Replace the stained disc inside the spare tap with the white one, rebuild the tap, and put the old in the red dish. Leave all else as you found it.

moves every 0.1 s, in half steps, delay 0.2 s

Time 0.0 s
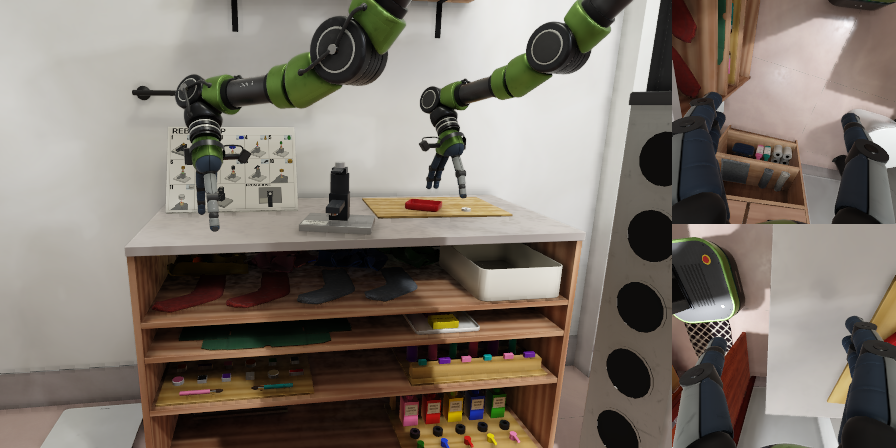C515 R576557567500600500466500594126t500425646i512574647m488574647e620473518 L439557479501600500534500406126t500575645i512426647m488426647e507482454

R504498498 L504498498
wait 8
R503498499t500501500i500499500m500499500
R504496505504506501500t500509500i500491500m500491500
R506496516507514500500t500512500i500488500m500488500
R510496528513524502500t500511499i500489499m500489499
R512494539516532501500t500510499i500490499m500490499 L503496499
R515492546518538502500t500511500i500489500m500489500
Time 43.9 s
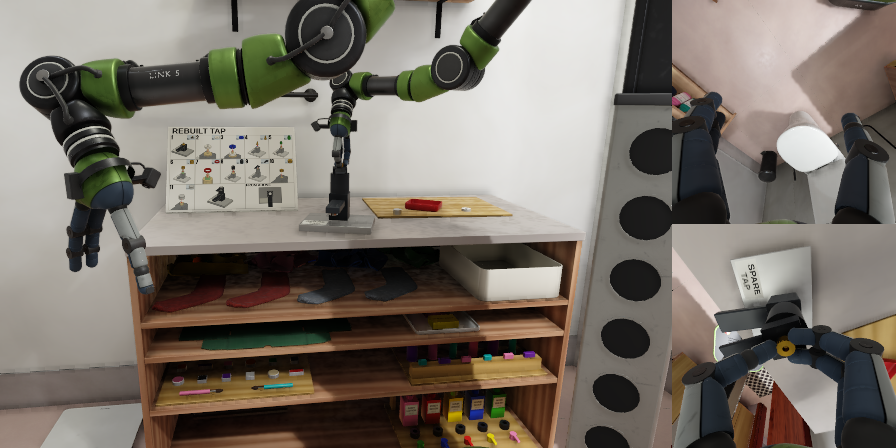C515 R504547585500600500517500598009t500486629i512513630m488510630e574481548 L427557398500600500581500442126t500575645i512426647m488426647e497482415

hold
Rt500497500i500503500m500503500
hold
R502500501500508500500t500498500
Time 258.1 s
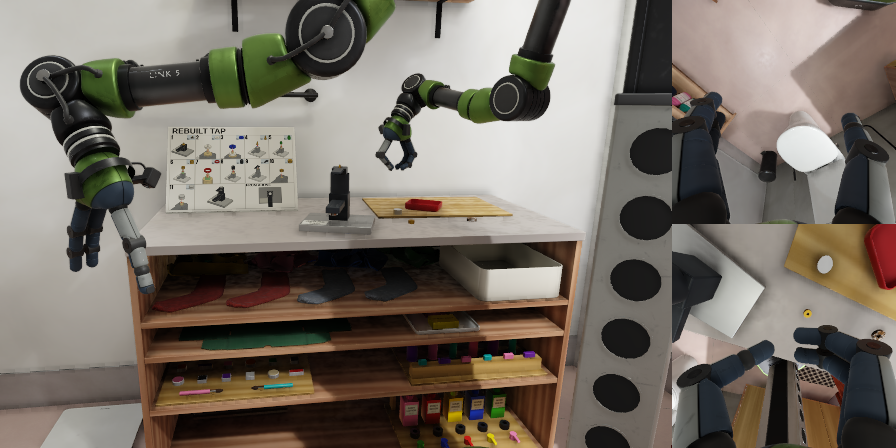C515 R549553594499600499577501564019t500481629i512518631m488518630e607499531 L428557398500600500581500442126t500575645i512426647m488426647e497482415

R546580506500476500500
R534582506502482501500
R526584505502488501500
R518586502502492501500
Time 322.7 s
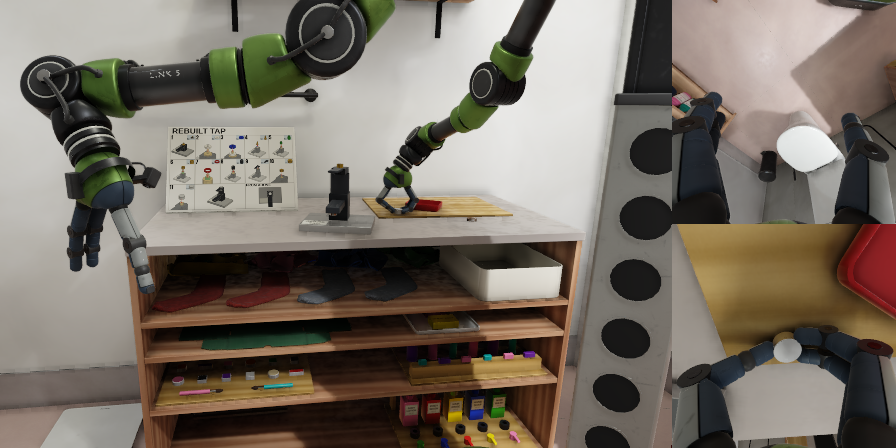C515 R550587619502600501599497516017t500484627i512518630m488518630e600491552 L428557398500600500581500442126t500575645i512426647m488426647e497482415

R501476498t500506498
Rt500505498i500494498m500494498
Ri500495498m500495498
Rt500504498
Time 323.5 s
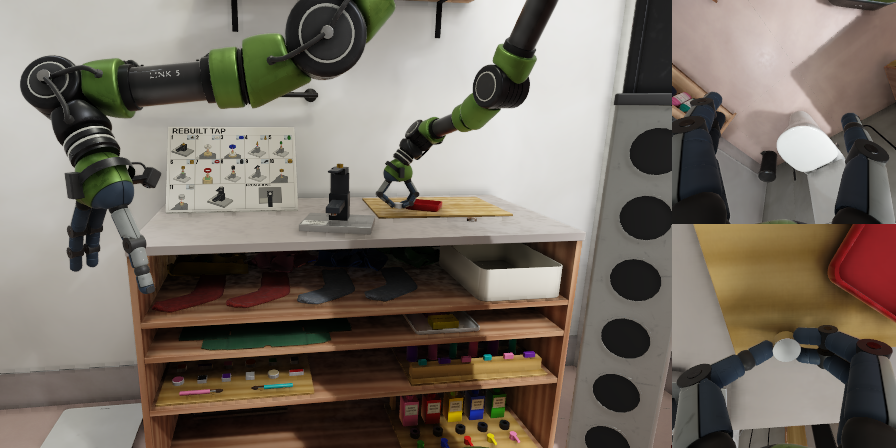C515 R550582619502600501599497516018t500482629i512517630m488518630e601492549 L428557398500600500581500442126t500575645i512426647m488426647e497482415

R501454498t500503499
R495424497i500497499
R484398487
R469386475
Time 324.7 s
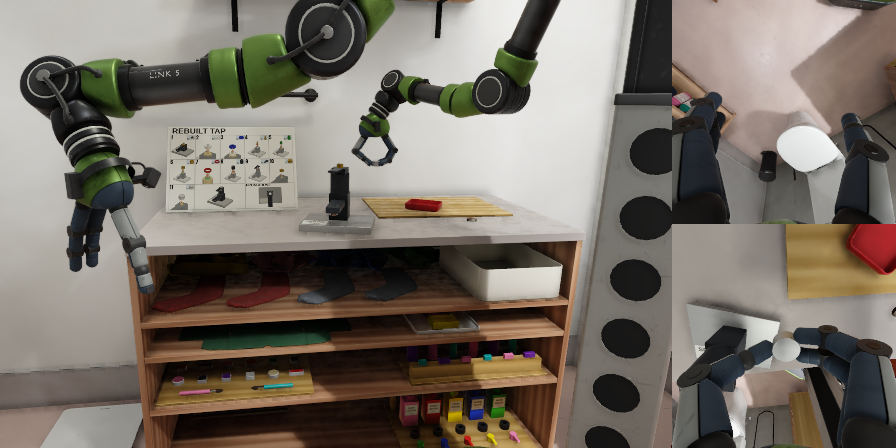C515 R526545602506600502598494516019t500482629i512518630m488518631e596495538 L428557398500600500581500442126t500575645i512426647m488426647e497482415

R402454431i500498499
R412470437499500497500t500502499
R435490453501500498500
R460512469m500498499
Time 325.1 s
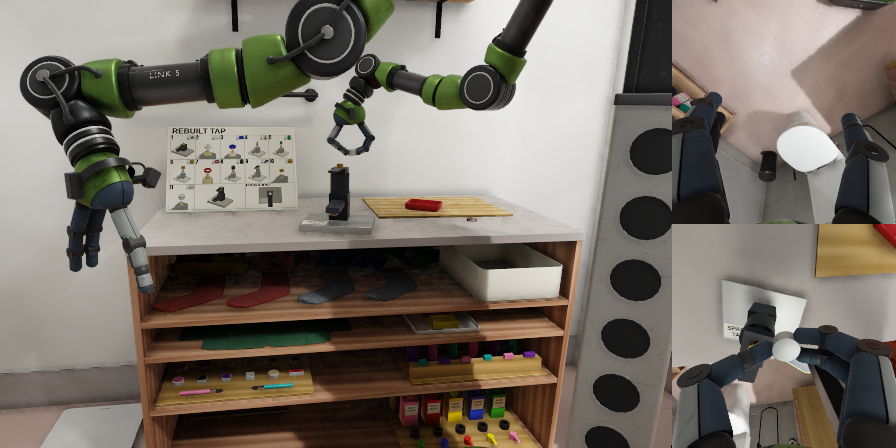C515 R509537590509600502598491516019t500482629i512518630m488518631e587493537 L428557398500600500581500442126t500575645i512426647m488426647e497482415

R484520485
R496516495t500504499i500497499m500497499
hold
Rm500496498
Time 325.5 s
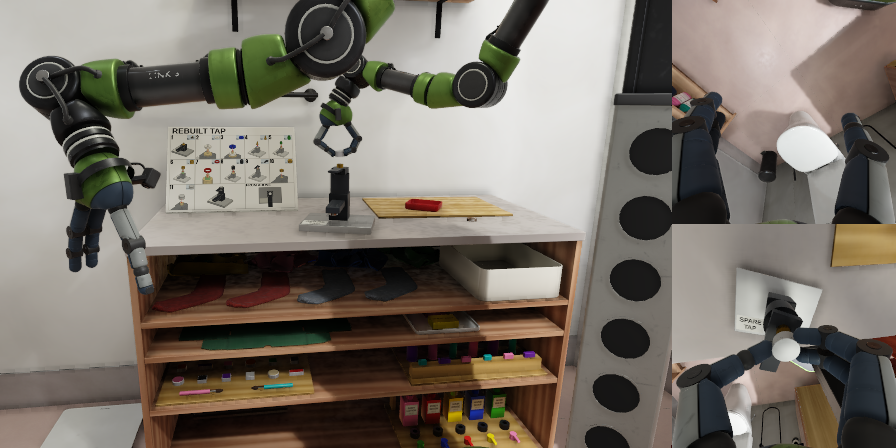C515 R503539586510600503598490516019t500482629i512517630m488518631e585492536 L428557398500600500581500442126t500575645i512426647m488426647e497482415

hold
Rt500503499m500497499
Rt500502499i500498499
Rm500498499
R504498501
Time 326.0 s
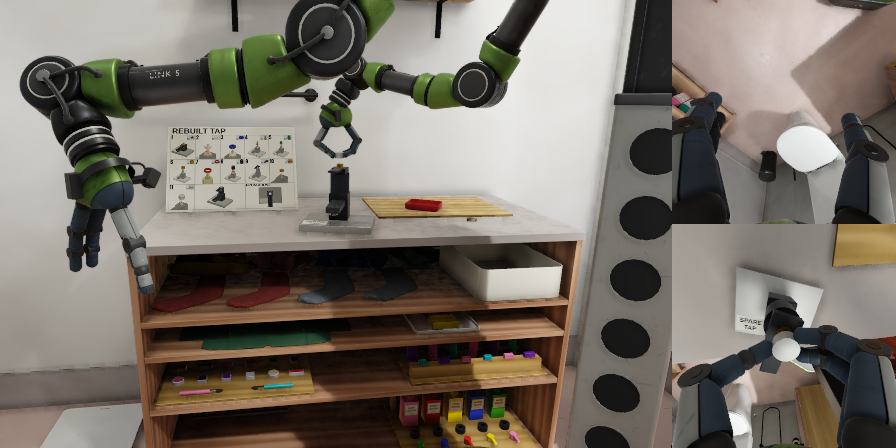C515 R503540586509600503598490516019t500482629i512518630m488518631e585492536 L428557398500600500581500442126t500575645i512426647m488426647e497482415

R506498502t500502499
hold
hold
hold
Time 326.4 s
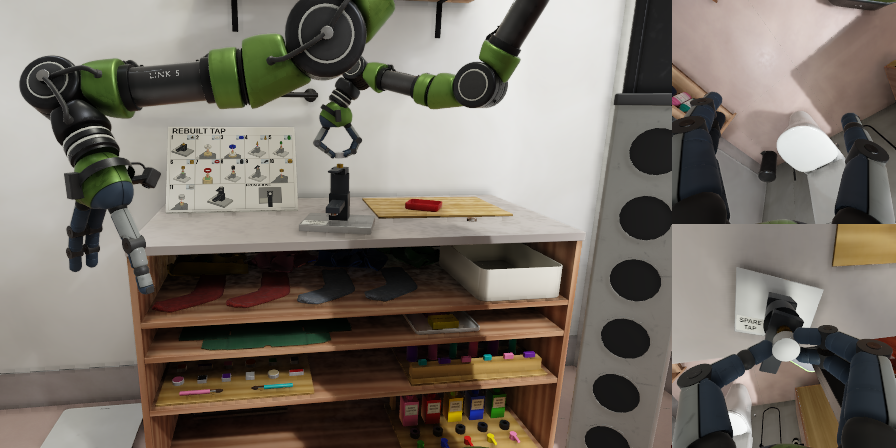C515 R503540586509600503598490516019t500482629i512518630m488518631e585492536 L428557398500600500581500442126t500575645i512426647m488426647e497482415

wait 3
R503508499499500504500
R503516499499500509500
R506524499498500511500
R504524501499500509500
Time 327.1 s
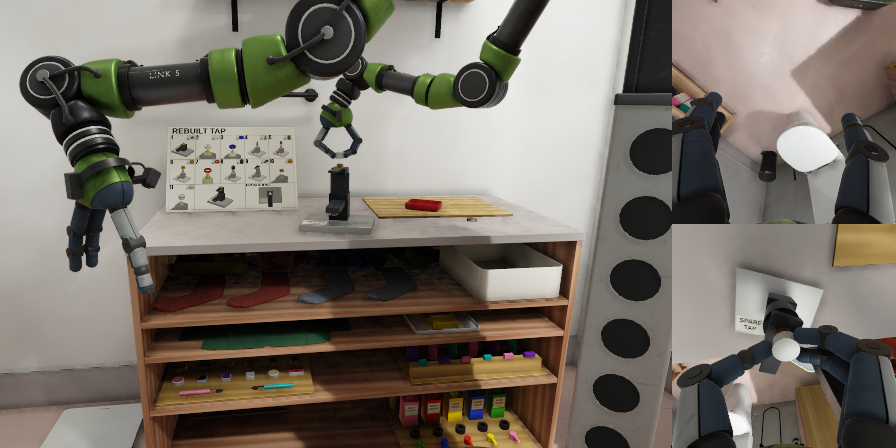C515 R503541586508600502598492516019t500481629i512518630m488518631e586492536 L428557398500600500581500442126t500575645i512426647m488426647e497482415

R504522501498500506500
R503520499
R503514499t500501500i500499500m500499500
R503508499t500499500i500501500m500501500
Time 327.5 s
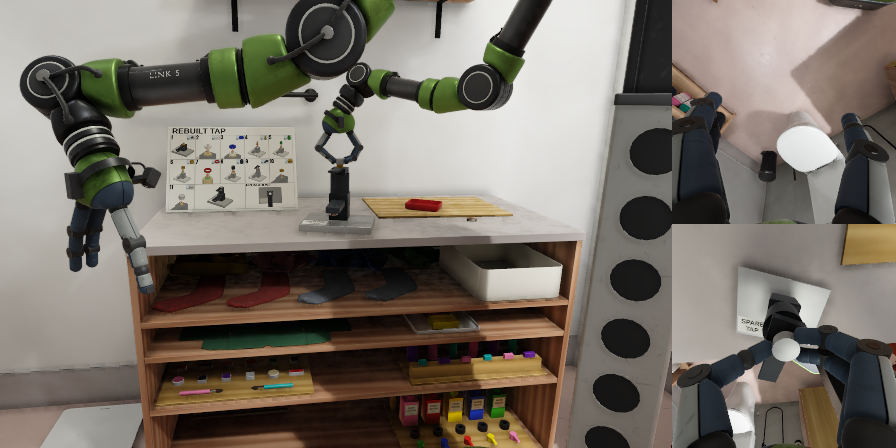C515 R503545586503600502599496516019t500481630i512518630m488518631e588493535 L428557398500600500581500442126t500575645i512426647m488426647e497482415

Rt500498500i500502500m500502500
R503500499t500496500i500504500m500504500
Ri500504500
Rt500497500
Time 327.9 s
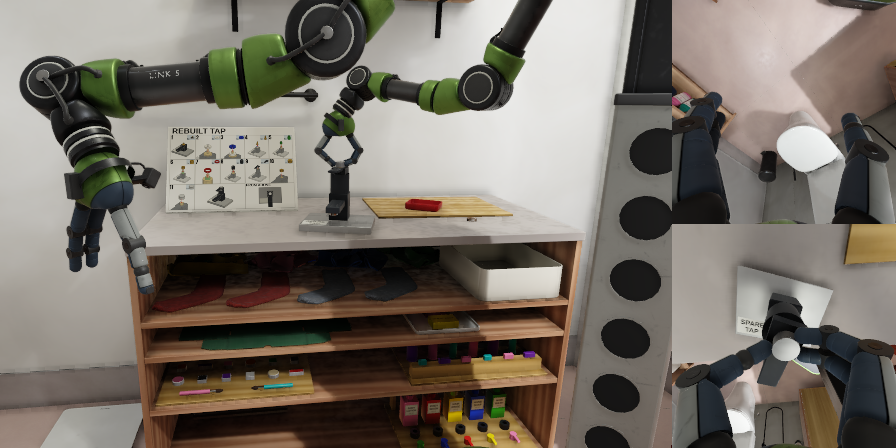C515 R503546586503600501599496516024t500479630i512520630m488520631e588493535 L428557398500600500581500442126t500575645i512426647m488426647e497482415

hold
hold
R502488501t500492500i500508500m500508500
R504478501501500503500t500484508i500516508m500516508
R506464502499500504500t500483515i500518515m500518515
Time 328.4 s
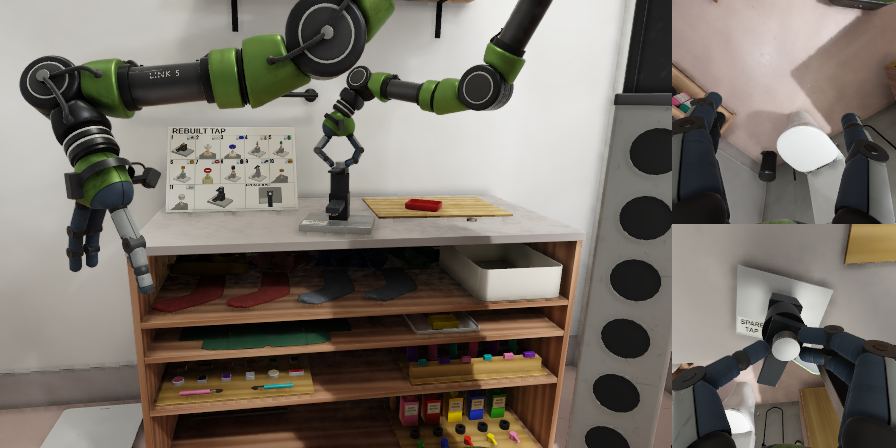C515 R503546586503600501599496516032t500475630i512524631m488524631e588493535 L428557398500600500581500442126t500575645i512426647m488426647e497482415

R510460499497500505500m500512512
R515460503497500505500t500492507i500508507m500508507
R524466504
R532476506t500497501i500502501
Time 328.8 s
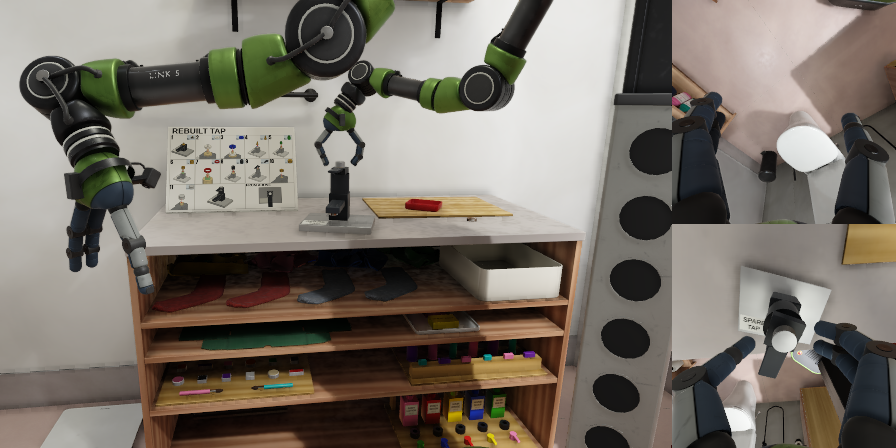C515 R504540586501600501599499516069t500457644i512543645m488543645e589494535 L428557398500600500581500442126t500575645i512426647m488426647e497482415

R539484506499500502500
R542490506
R543494507
R539500506
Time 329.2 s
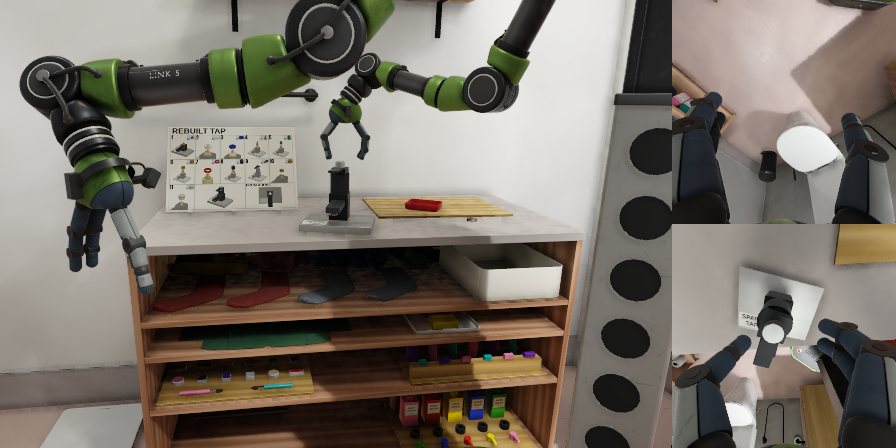C515 R509537587500600500599500516074t500454645i512545646m488545646e592495534 L428557398501600500581500442126t500575645i512426647m488426647e497482415

R533506505
R522514503
R512516503
R504518501
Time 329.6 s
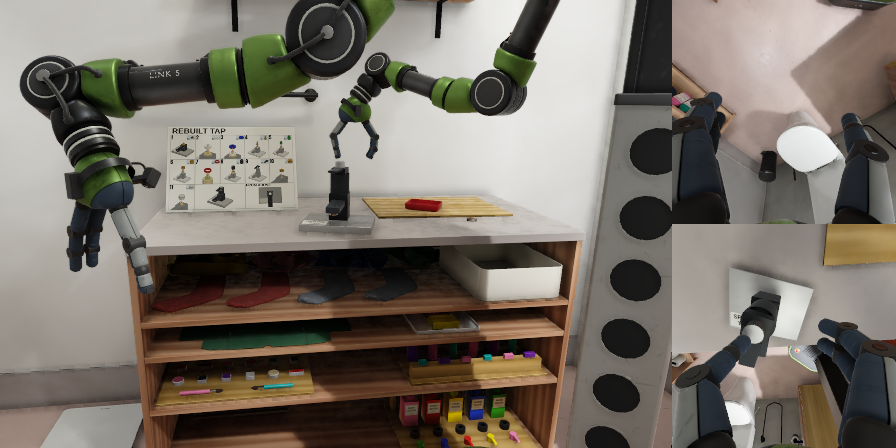C515 R515537588500600500599500516074t500454645i512545646m488545646e595496533 L428557398500600500581500442126t500575645i512426647m488426647e497482415

R503518499
R503518499
R504522501
R504526501
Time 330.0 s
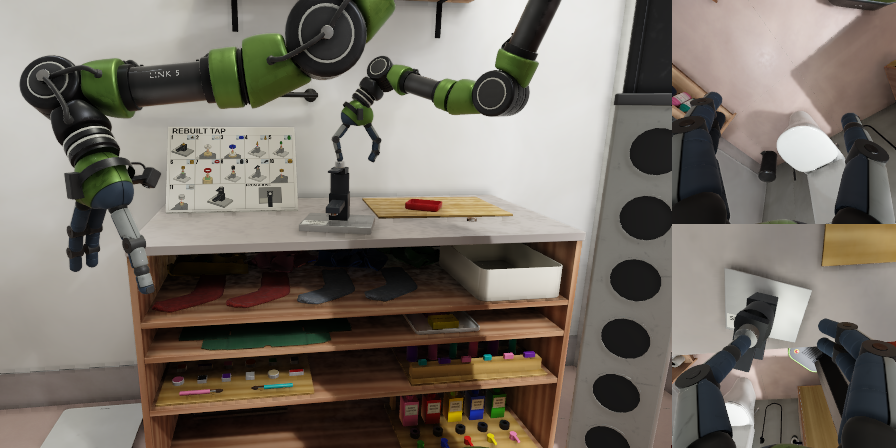C515 R515539588499600500599501516074t500454645i512545646m488545646e596496533 L428557398500600500581500442126t500575645i512426647m488426647e497482415

R506528499
hold
R506524499t500500501
R506514499t500500502
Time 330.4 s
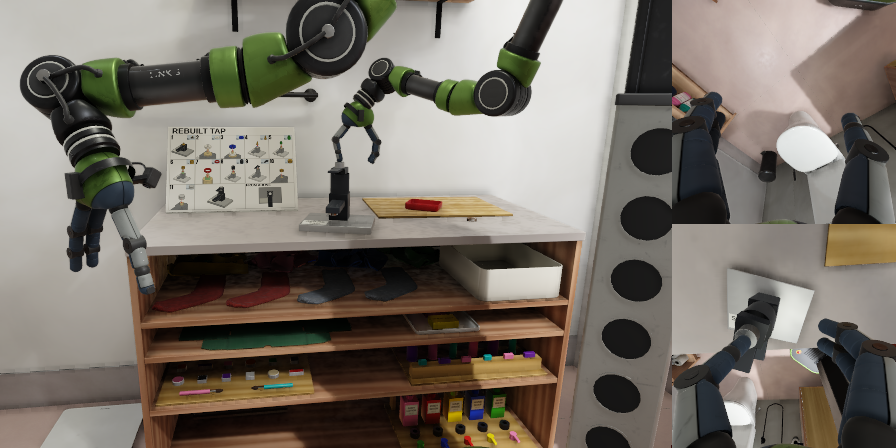C515 R515540588496600500599504516074t500454644i512545646m488545646e596497533 L428557397500600500581500442126t500575645i512426647m488426647e497482416

R506504499
R504492501
R503482499t500505496i500494494m500495494
R497478498t500512486i500487484m500487484
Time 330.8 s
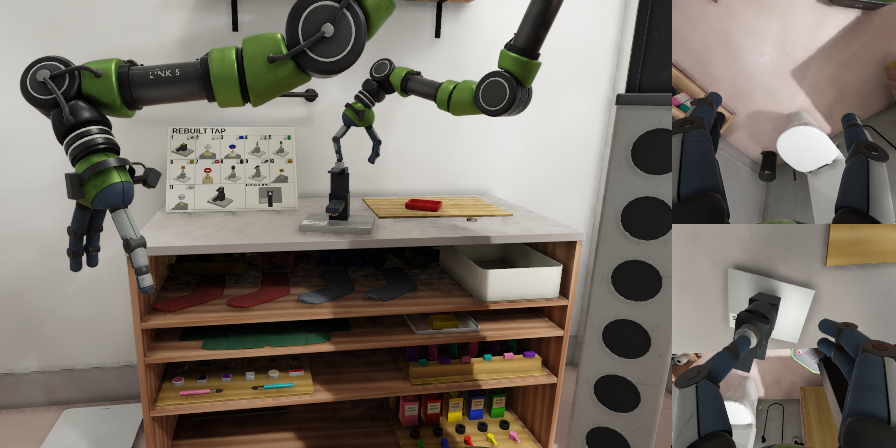C515 R515539588497600500599503516074t500454646i512545646m488545646e596497533 L428557398500600500581500442126t500575645i512426647m488426647e497482416

R486478496t500512485i500488486m500488486
R480486494t500511489i500490491m500489491
R477494495t500510495i500490497m500490497
R474498495t500510498i500494499m500491499
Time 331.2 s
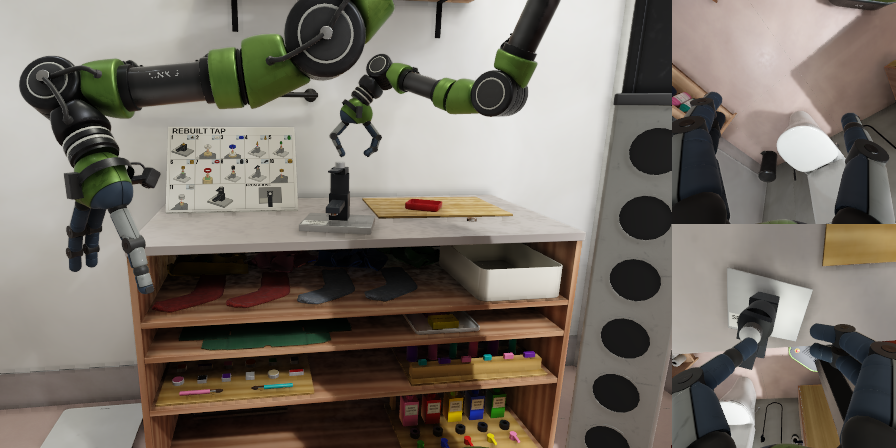C515 R514537588499600500599501516048t500466633i512531632m488531632e594496533 L427557398500600500581500442126t500575645i512426647m488426647e497482415

R473502497t500507497i500492498m500495498
R473504497t500503500i500497500m500497500
R476506496t500507497i500495498m500495498
R479510496t500514493i500491496m500489496
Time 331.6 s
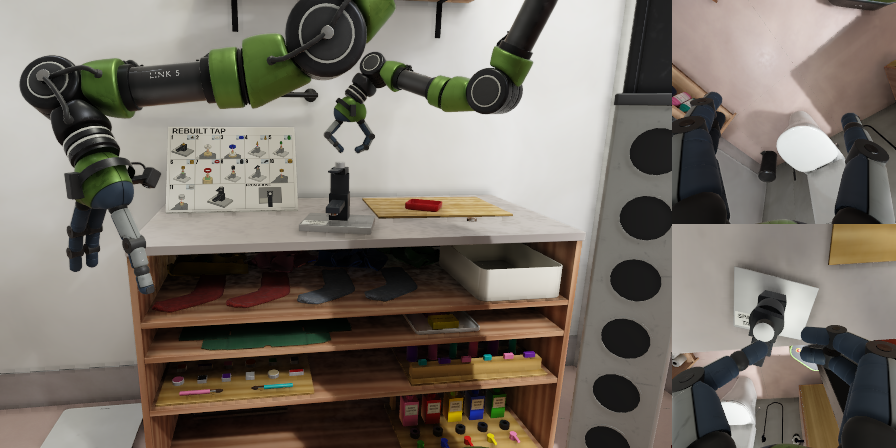C515 R509537587500600500599500516029t500477629i512523630m488522630e591495535 L428557398500600500581500442126t500575645i512426647m488426647e497482415

R483514496t500499501i500500501m500500501
R487516498m500504502
R491518499
R494520498
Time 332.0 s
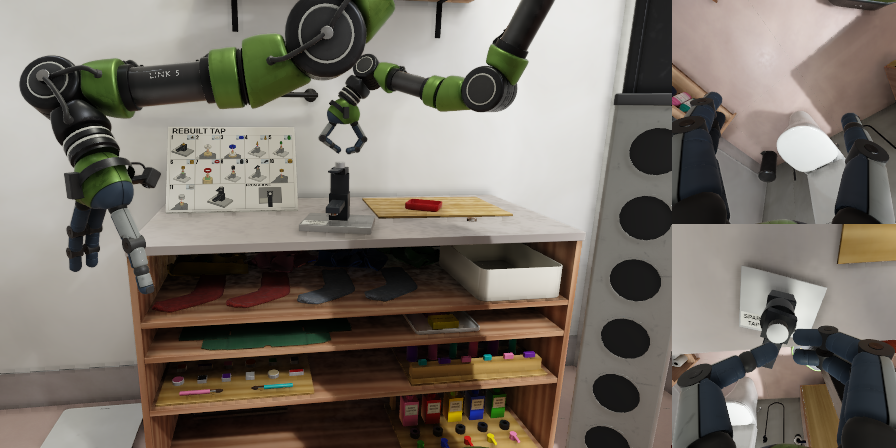C515 R505538586500600500599500516018t500483627i512518629m488517629e589494535 L428557398500600500581500442126t500575645i512426647m488426647e497482415

R498522499
R500522500
R503522499
R502520501
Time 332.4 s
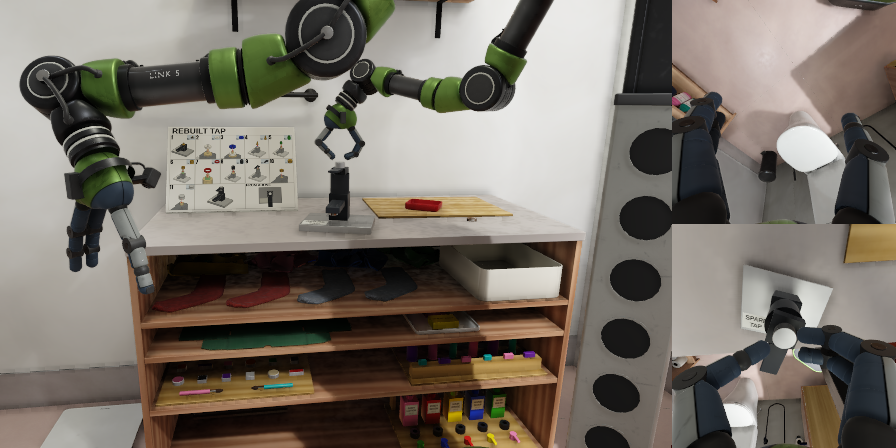C515 R504542586500600500599500516027t500477629i512521631m488521630e589494535 L428557398500600500581500442126t500575645i512426647m488426647e497482415

R504520501
hold
hold
hold
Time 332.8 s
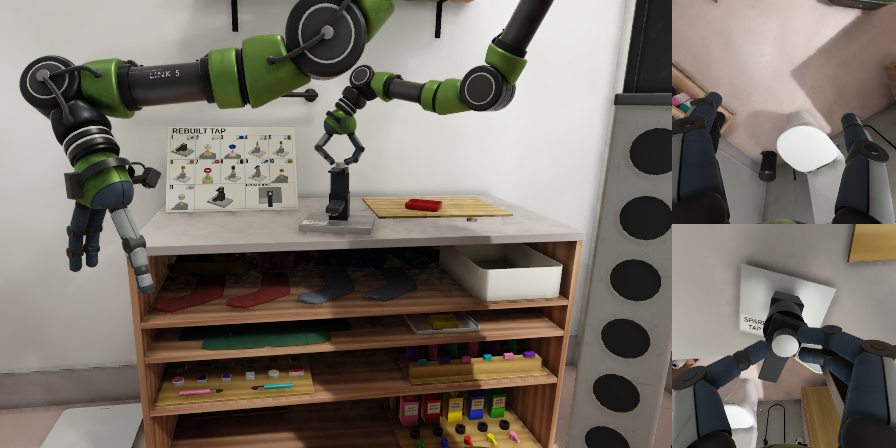C515 R504546586500600500599500516027t500477629i512521631m488521630e589494535 L428557398500600500581500442126t500575645i512426647m488426647e497482415

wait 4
R502500501t500501500i500499500
Rm500499500
hold
R503500499t500501500i500499500
Rt500503500i500497500m500497500
Rt500501500i500499500m500499500
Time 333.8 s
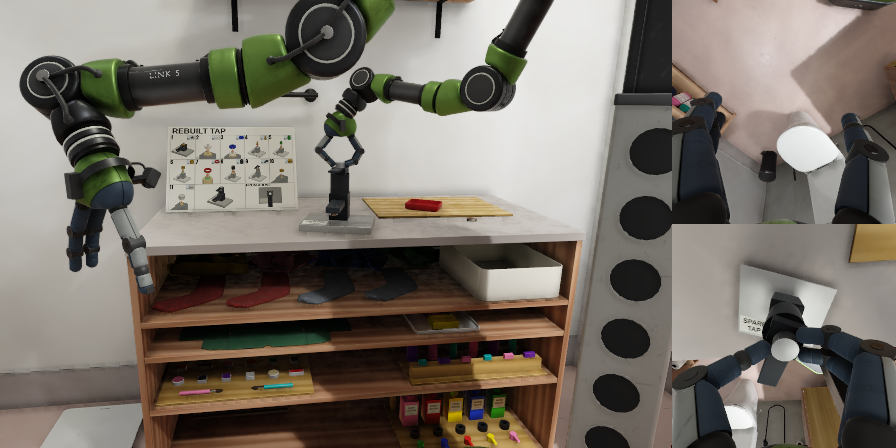C515 R503546586500600500599500516022t500480629i512519631m488520630e589494535 L428557398500600500581500442126t500575645i512426647m488426647e497482415

Rt500501500i500499500m500499500
Rt500501500i500499500m500499500
R503498499
R503496499
R503494499
R504492501t500502499
Ri500499499
R503494502
R502496501
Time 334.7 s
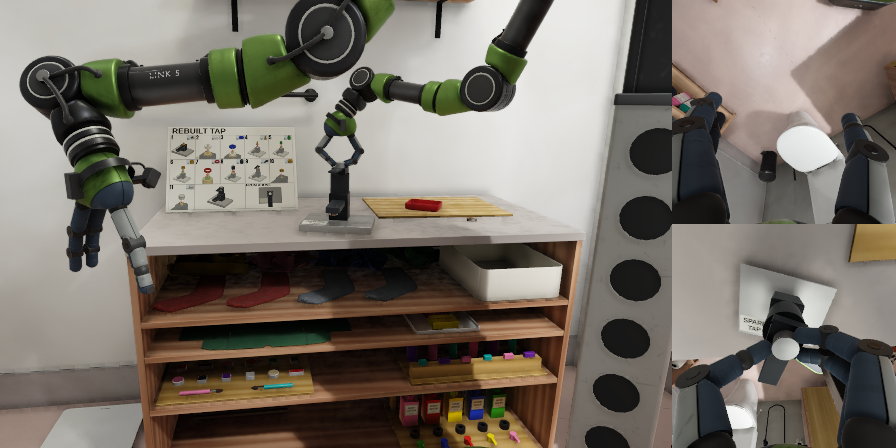C515 R504546586500600500599500516021t500480630i512518631m488519631e589494535 L428557398500600500581500442126t500575645i512426647m488426647e497482415

hold
Ri500499500
hold
hold
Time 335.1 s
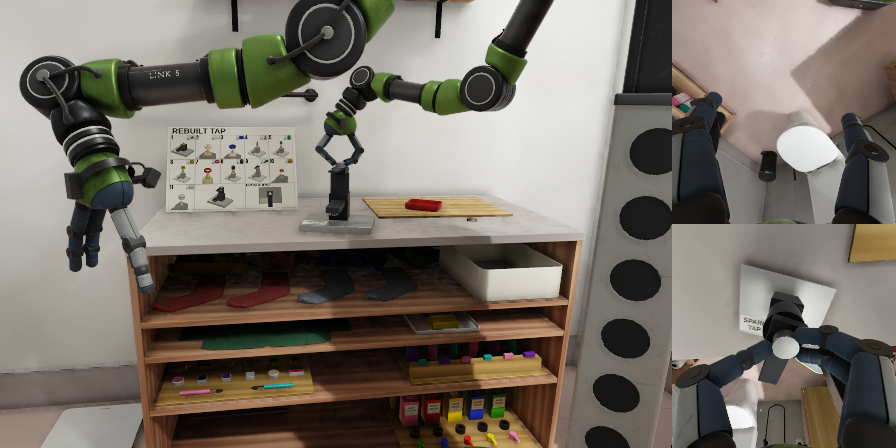C515 R503545586500600500599500516021t500480629i512518630m488519631e589494535 L428557398500600500581500442126t500575645i512426647m488426647e497482415

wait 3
R503500499500494500500t500503499i500497499m500497499
R503502499500486500500t500505497i500496498m500496498
R502502501500482500500t500505497i500496498m500496498
R503504502500482500500t500504498i500497499m500497499
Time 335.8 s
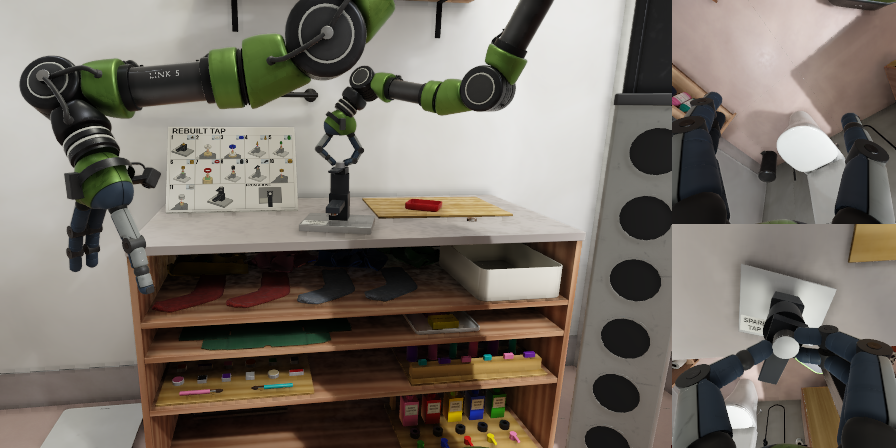C515 R503545586500600500598500518020t500481629i512518631m488518630e589494535 L428557398500600500581500442126t500575645i512426647m488426647e497482415

R503504502500486500500t500501500i500499500m500499500
Rt500499500i500501500m500501500
R503504499t500497500i500503500m500503500
Rt500496500i500504500m500504500
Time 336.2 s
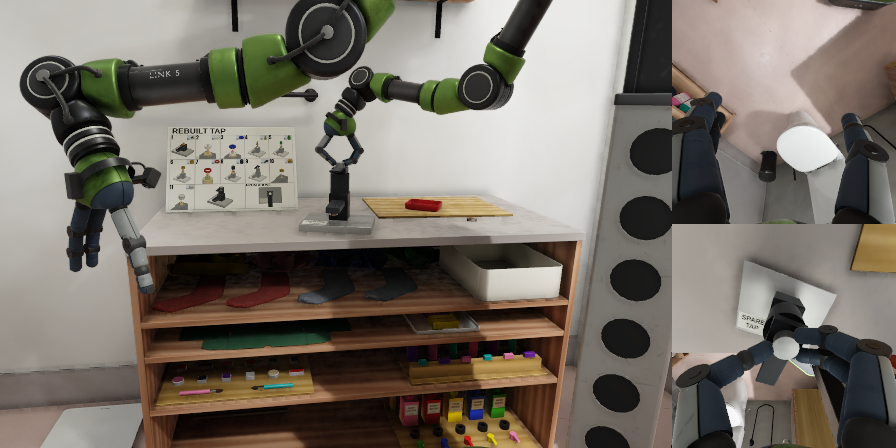C515 R503546586500600500596500527020t500481629i512518630m488518630e588493536 L428557398500600500581500442126t500575645i512426647m488426647e497482415

Rt500496500i500504500m500504500
Ri500504500
hold
Ri500501500
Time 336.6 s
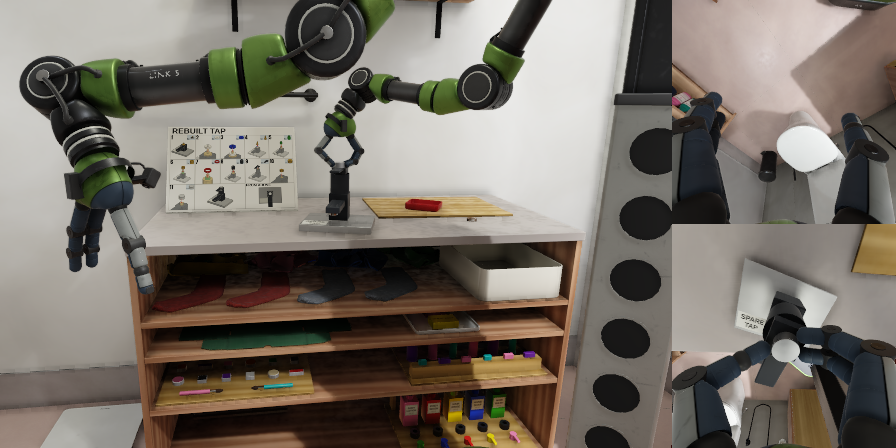C515 R503546586500600500596500528028t500477629i512522630m488522630e588493536 L427557398500600500581500442126t500575645i512426647m488426647e497482415

R503492499
R504480501
R509460501
R518434502
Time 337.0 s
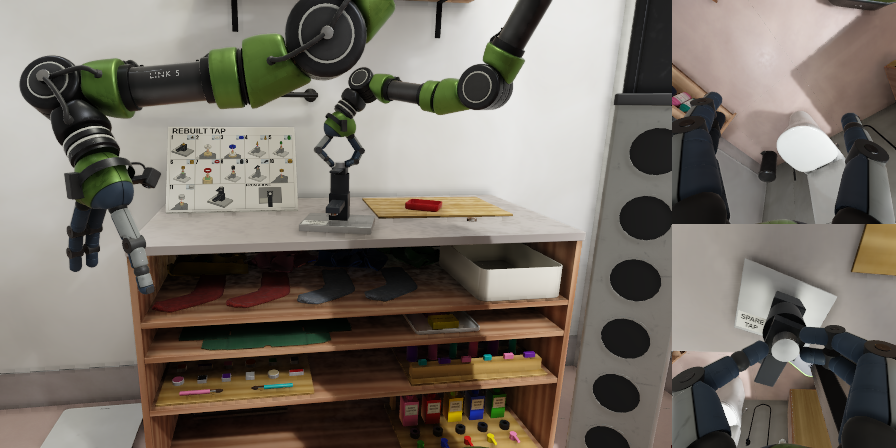C515 R503546586500600500596500528030t500476629i512523631m488523630e588493536 L428557398500600500581500442126t500575645i512426647m488426647e497482415

R545434508t500498500i500501500m500501500
R581460515
R613496522499500502500
R628524524
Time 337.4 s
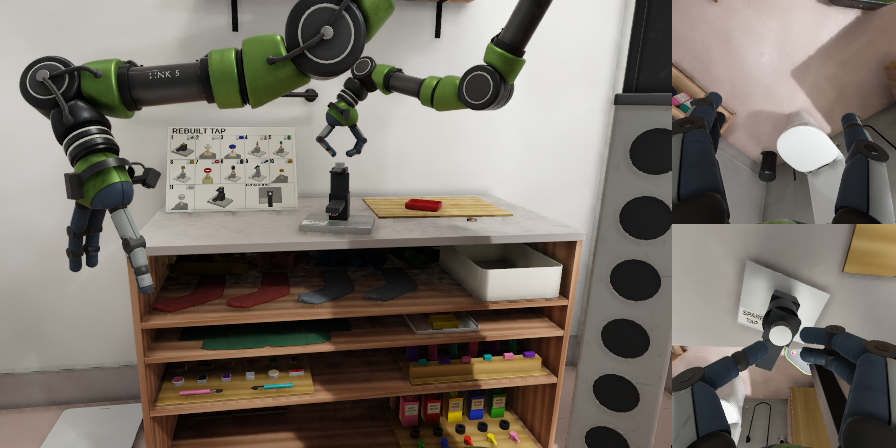C515 R507537587500600500596500528031t500475629i512524631m488524630e591494536 L427557398501600500581500442126t500575645i512426647m488426647e497482415

R629542525499498502500
R628552524
R626556523
R626558523
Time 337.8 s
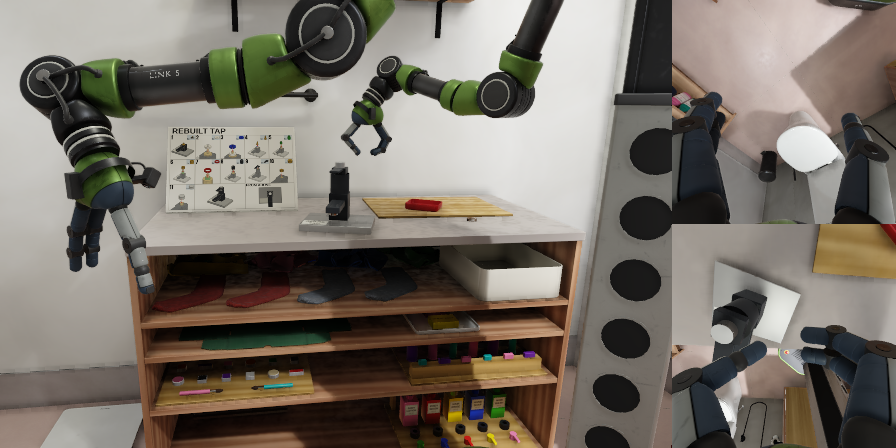C515 R527541591499600500596501528033t500474629i512524631m488524630e603498531 L428557398500600500581500442126t500575645i512426647m488426647e497482415

R624558522500498500500
R626558523
R626558523
R626558523
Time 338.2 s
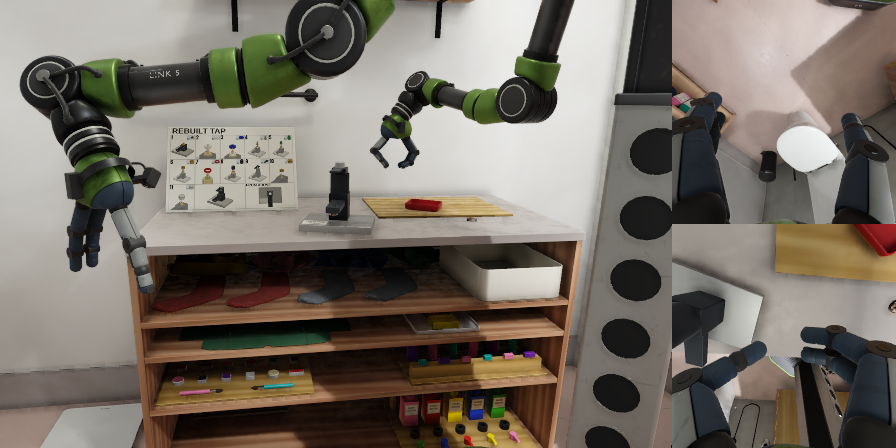C515 R548550595498600500596502529033t500474629i512524631m488524630e611501526 L428557398500600500581500442126t500575645i512426647m488426647e497482415

R626558523500498500500
R623558524
R624558522
R624558522
